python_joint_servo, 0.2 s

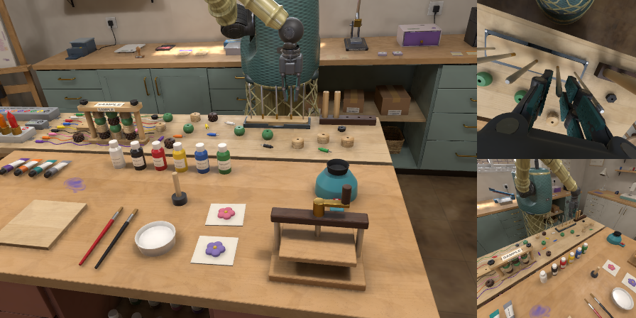R joints 135 18 45 122 -59 -50 84, 570 1 971, 0 0 -100, 16 99 0, 24. Torso joints 611. Base. Camera 1854 -112 1467, -86 -7 -51, -4 100 -7
arm.servo_j([2.361, 0.313, 0.792, 2.134, -1.033, -0.866, 1.473])
arm.gripper.move(0.024)
torso.move(0.611)
base.move(0.000, 0.000, 0.000)

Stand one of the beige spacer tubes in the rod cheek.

arm.servo_j([2.375, 0.319, 0.799, 2.135, -1.018, -0.878, 1.464])
